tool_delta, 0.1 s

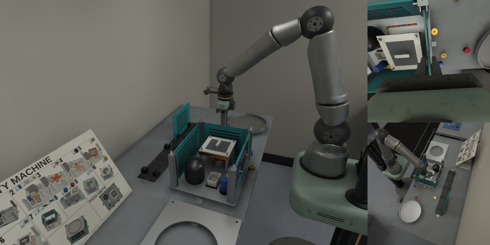R 164 492 965, 0 100 -1, 42 1 91, 16. Base. Camera 671, -2 44 90, 100 5 0

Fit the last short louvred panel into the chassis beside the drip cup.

R500500489
